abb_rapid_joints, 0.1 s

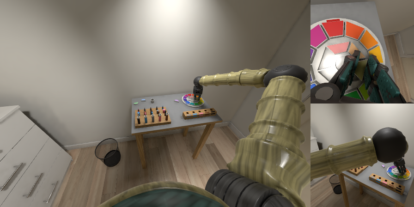R joints 133 66 19 83 -94 -56 -120, 726 -810 50, 15 -36 -92, -72 -68 14, 22. Torso joints 606. Camera 128 -51 667, 71 -33 -62, -43 -90 -1
MoveAbsJ [132.5,66.0,18.8,82.8,-94.2,-56.4,-120.0], vmax, fine, tool0;
g_MoveTo 21.7;
Set_torso [605.8];

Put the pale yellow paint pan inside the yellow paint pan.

MoveAbsJ [132.3,66.2,19.2,82.9,-94.0,-56.1,-120.5], vmax, fine, tool0;
g_MoveTo 13.8;
